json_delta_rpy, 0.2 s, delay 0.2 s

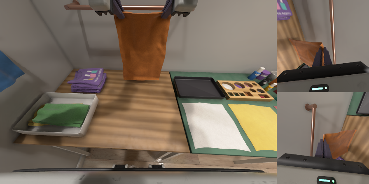R 617 -104 1199, 81 10 -58, -58 3 -81, 3. L 625 71 1198, 79 -18 -58, 59 -3 81, 8. Base. Head 0 50. Camera 147 0 1279, 64 0 -77, 0 -100 0

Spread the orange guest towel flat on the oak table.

{"right": {"grip": 0.00}, "left": {"grip": 0.05}}
